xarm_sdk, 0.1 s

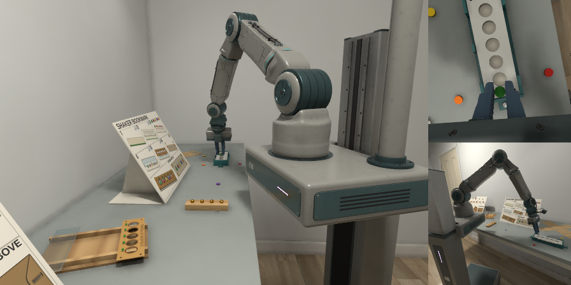R 140 -573 62, -13 -29 -95, -92 40 0, 15. Base. Camera 425 633 362, -20 -96 -20, -98 21 -3
arm.set_servo_cartesian([140.3, -573.0, 62.4, -180.0, -18.5, -113.6])
arm.set_gripper_position(115)
base.move(0.0, 0.0, 0.0)

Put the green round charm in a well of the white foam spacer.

arm.set_servo_cartesian([139.1, -575.0, 61.3, -179.9, -18.7, -113.8])
arm.set_gripper_position(96)
